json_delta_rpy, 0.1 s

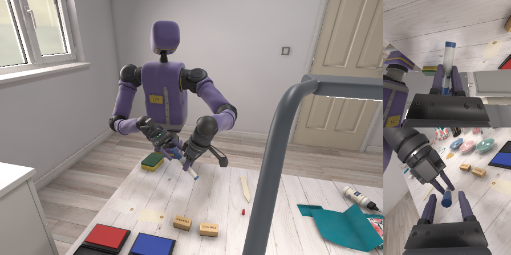R 391 152 910, 48 82 -32, 72 -57 -38, 44. L 410 205 874, -12 -34 -93, 94 -34 1, 16. Camera 996 331 1290, -89 -18 -41, -21 98 3

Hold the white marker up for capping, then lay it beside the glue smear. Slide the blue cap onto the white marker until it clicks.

{"right": {"position": {"x": -1.4, "y": -5.1, "z": 3.6}}, "left": {"position": {"x": -1.2, "y": 4.3, "z": -1.5}, "rotation": {"roll": 1.1, "pitch": -0.5, "yaw": -0.3}, "grip": 0.00}}
